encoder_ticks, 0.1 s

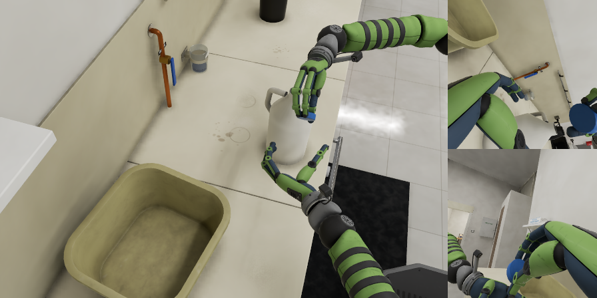R joints 39 56 73 80 16 46 -64, 676 -43 334, -6 81 -58, 39 56 73, 42, tips 15 8 147, 24 65 144, 6 65 144. L joints 38 57 63 110 -14 -15 45, 680 -17 231, 11 -99 3, -96 -10 25, 117, tips 16 29 140, 23 -102 144, 6 -102 144. Torso joints 474. Camera 652 682 1039, 19 -61 -77, -95 -31 0
2490,2687,2879,2953,2230,2571,1323,42,15,8,147,24,65,144,6,65,144,2479,2696,2764,3303,1883,1878,2561,117,16,29,140,23,-102,144,6,-102,144,474

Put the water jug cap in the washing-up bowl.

2540,2771,2953,3034,2287,2467,1265,28,16,24,148,22,53,141,6,58,141,2545,2674,2840,3288,1915,2008,2617,98,15,19,143,23,-90,144,6,-90,144,474
